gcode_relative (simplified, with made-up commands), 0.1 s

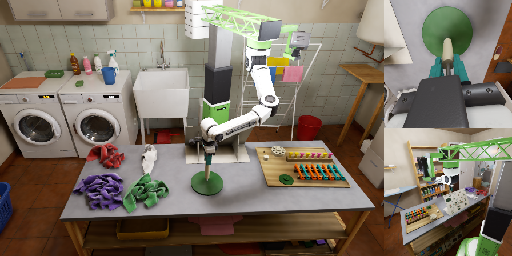R 610 -478 177, 0 0 -100, 97 -25 0, 25. Base. Camera 1477 -1005 1074, -74 37 -56, 44 90 0

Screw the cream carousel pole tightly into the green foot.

G91 G1 X0.1 Y0.7 Z-1.7 A0.0 B0.0 C0.0 S12.6
